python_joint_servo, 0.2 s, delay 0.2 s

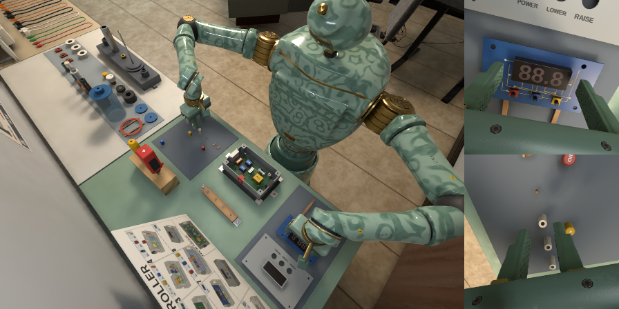R joints 116 63 -101 121 -117 106 -68, 439 -282 942, 0 1 -100, 100 2 0, 28. L joints 113 53 -107 103 124 -97 78, 513 284 906, 0 1 -100, 0 -100 -1, 86. Torso joints 245. Base. Camera 739 198 1616, -36 -35 -86, -70 72 0
right.servo_j([2.024, 1.105, -1.771, 2.107, -2.048, 1.844, -1.188])
right.gripper.move(0.028)
left.servo_j([1.974, 0.931, -1.862, 1.791, 2.169, -1.701, 1.354])
left.gripper.move(0.086)
torso.move(0.245)
base.move(0.000, 0.000, 0.000)

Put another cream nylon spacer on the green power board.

right.servo_j([1.951, 1.124, -1.796, 2.106, -2.094, 1.773, -1.153])
